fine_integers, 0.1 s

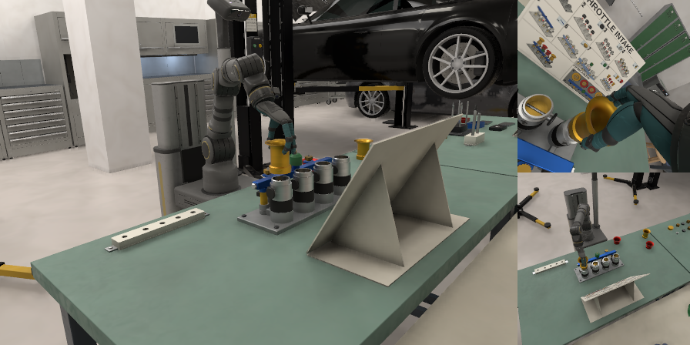R 538 -195 201, 0 -1 -100, 99 -17 0, 61, tips 13 0 105, 18 82 106, 3 66 105. Base. Camera 1188 -921 419, -68 68 -28, 71 70 -4
53803,-19468,20121,23982,20166,-101,6102,1323,45,10483,1786,8248,10607,341,6566,10545,0,0,0

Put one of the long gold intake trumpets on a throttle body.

53783,-19439,19997,23969,20171,-111,4603,1223,2145,10483,1786,7148,10807,341,5566,10245,13,5,2
